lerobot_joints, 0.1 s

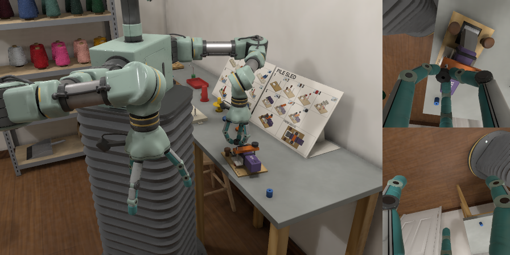R joints 7 100 5 115 -116 119 75, 327 -484 290, 0 0 -100, 0 100 0, 142, tips 0 -82 147, 71 41 147, -71 41 147. L joints 90 28 -103 123 -125 96 154, 382 92 121, -1 1 -100, 4 100 1, 19, tips 0 14 144, 19 -10 146, -15 -9 146. Torso joints 416. Base. Camera 647 -1017 732, -34 83 -44, 93 37 -3
{"right_j1.pos": 6.8, "right_j2.pos": 100.0, "right_j3.pos": 5.2, "right_j4.pos": 115.0, "right_j5.pos": -116.1, "right_j6.pos": 118.9, "right_j7.pos": 75.5, "right_grip.pos": 100, "right_thumb_x.pos": 0.0, "right_thumb_y.pos": -81.8, "right_thumb_z.pos": 146.7, "right_index_x.pos": 70.7, "right_index_y.pos": 40.8, "right_index_z.pos": 146.7, "right_middle_x.pos": -70.7, "right_middle_y.pos": 40.8, "right_middle_z.pos": 146.7, "left_j1.pos": 90.0, "left_j2.pos": 28.4, "left_j3.pos": -102.9, "left_j4.pos": 122.8, "left_j5.pos": -125.3, "left_j6.pos": 95.7, "left_j7.pos": 153.9, "left_grip.pos": 14, "left_thumb_x.pos": 0.0, "left_thumb_y.pos": 14.0, "left_thumb_z.pos": 143.7, "left_index_x.pos": 19.0, "left_index_y.pos": -9.7, "left_index_z.pos": 146.3, "left_middle_x.pos": -15.1, "left_middle_y.pos": -8.8, "left_middle_z.pos": 145.6, "t1.pos": 416.3, "forward.pos": 0.0, "left.pos": 0.0, "turn_left.pos": 0.0}

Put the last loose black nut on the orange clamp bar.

{"right_j1.pos": 6.8, "right_j2.pos": 100.0, "right_j3.pos": 5.1, "right_j4.pos": 114.9, "right_j5.pos": -116.1, "right_j6.pos": 118.9, "right_j7.pos": 75.3, "right_grip.pos": 100, "right_thumb_x.pos": 0.0, "right_thumb_y.pos": -81.8, "right_thumb_z.pos": 146.7, "right_index_x.pos": 70.7, "right_index_y.pos": 40.8, "right_index_z.pos": 146.8, "right_middle_x.pos": -70.7, "right_middle_y.pos": 40.8, "right_middle_z.pos": 146.8, "left_j1.pos": 89.9, "left_j2.pos": 28.4, "left_j3.pos": -102.9, "left_j4.pos": 122.7, "left_j5.pos": -125.5, "left_j6.pos": 95.6, "left_j7.pos": 153.9, "left_grip.pos": 3, "left_thumb_x.pos": 1.0, "left_thumb_y.pos": 9.5, "left_thumb_z.pos": 141.7, "left_index_x.pos": -8.8, "left_index_y.pos": -1.7, "left_index_z.pos": 130.5, "left_middle_x.pos": 5.8, "left_middle_y.pos": -4.8, "left_middle_z.pos": 135.3, "t1.pos": 416.3, "forward.pos": 0.0, "left.pos": 0.0, "turn_left.pos": 0.0}
